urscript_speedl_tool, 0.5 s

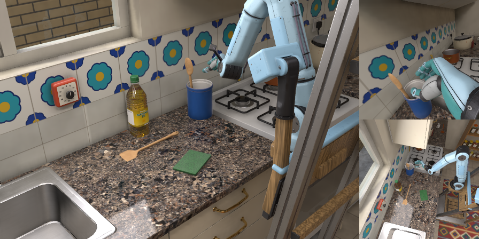R 97 632 1673, -62 52 59, 54 -26 80, 34, tips 15 22 124, 21 71 125, 4 71 125, -12 72 122, -28 74 109. Camera 915, -2 47 88, 100 4 0

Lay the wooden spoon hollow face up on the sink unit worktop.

speedl(in_tool([0.020, -0.032, 0.056, -0.28, 0.37, 0.31]), a=5)
rq_move(165)
set_thumb([0.000, 0.000, 0.000])
set_index([0.000, 0.000, 0.000])
set_middle([0.000, 0.000, 0.000])
set_ring([0.000, 0.000, 0.000])
set_little([0.000, 0.000, 0.000])
